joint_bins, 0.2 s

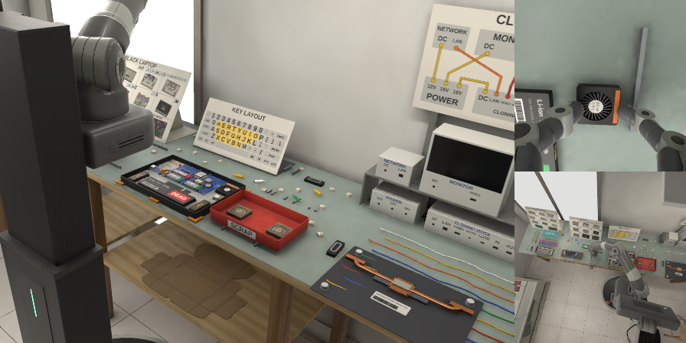R joints -34 67 24 85 -50 42 -111, 443 461 32, 0 0 -100, -100 6 0, 41, tips 0 -33 176, 30 123 158, 0 31 178, -30 125 157. Torso joints 909. Base. Camera -566 -876 768, 74 50 -45, 59 -81 6

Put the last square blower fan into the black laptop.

128 128 128 128 128 128 128 67 128 130 128 128 128 128 128 126 128 128 128 128 128 128 128 128
